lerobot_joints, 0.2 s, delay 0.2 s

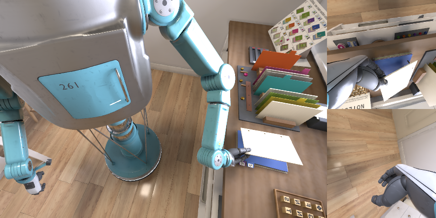R joints -23 18 7 80 2 -48 7, 145 -444 619, -51 -21 -84, 86 -24 -46, 40, tips 15 19 125, 21 74 125, 4 75 126. L joints 31 40 -60 76 -2 -92 -41, 404 500 834, 3 100 4, -24 -3 97, 0, tips 16 -40 124, 20 -53 125, 5 -53 124. Torso joints 381. Base. Camera 471 100 1464, -51 19 -84, 34 94 0
{"right_j1.pos": -22.6, "right_j2.pos": 18.2, "right_j3.pos": 7.0, "right_j4.pos": 79.6, "right_j5.pos": 1.7, "right_j6.pos": -47.8, "right_j7.pos": 6.8, "right_grip.pos": 42, "right_thumb_x.pos": 14.9, "right_thumb_y.pos": 19.4, "right_thumb_z.pos": 124.6, "right_index_x.pos": 21.1, "right_index_y.pos": 74.2, "right_index_z.pos": 125.3, "right_middle_x.pos": 4.1, "right_middle_y.pos": 74.5, "right_middle_z.pos": 125.6, "left_j1.pos": 31.3, "left_j2.pos": 40.2, "left_j3.pos": -60.0, "left_j4.pos": 76.3, "left_j5.pos": -2.2, "left_j6.pos": -92.2, "left_j7.pos": -40.9, "left_grip.pos": 0, "left_thumb_x.pos": 15.7, "left_thumb_y.pos": -40.4, "left_thumb_z.pos": 123.9, "left_index_x.pos": 20.2, "left_index_y.pos": -52.9, "left_index_z.pos": 124.6, "left_middle_x.pos": 5.4, "left_middle_y.pos": -52.8, "left_middle_z.pos": 124.3, "t1.pos": 380.7, "forward.pos": 0.0, "left.pos": 0.0, "turn_left.pos": 0.0}

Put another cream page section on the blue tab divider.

{"right_j1.pos": -22.6, "right_j2.pos": 18.2, "right_j3.pos": 7.0, "right_j4.pos": 79.6, "right_j5.pos": 1.7, "right_j6.pos": -47.8, "right_j7.pos": 6.8, "right_grip.pos": 42, "right_thumb_x.pos": 14.9, "right_thumb_y.pos": 18.8, "right_thumb_z.pos": 124.9, "right_index_x.pos": 21.1, "right_index_y.pos": 73.9, "right_index_z.pos": 126.0, "right_middle_x.pos": 4.2, "right_middle_y.pos": 74.7, "right_middle_z.pos": 125.6, "left_j1.pos": 32.0, "left_j2.pos": 39.8, "left_j3.pos": -59.7, "left_j4.pos": 75.0, "left_j5.pos": 0.3, "left_j6.pos": -92.3, "left_j7.pos": -44.5, "left_grip.pos": 0, "left_thumb_x.pos": 20.5, "left_thumb_y.pos": -72.3, "left_thumb_z.pos": 107.1, "left_index_x.pos": 19.7, "left_index_y.pos": -37.3, "left_index_z.pos": 117.3, "left_middle_x.pos": 4.5, "left_middle_y.pos": -41.3, "left_middle_z.pos": 118.7, "t1.pos": 380.7, "forward.pos": -0.1, "left.pos": 0.1, "turn_left.pos": 0.0}
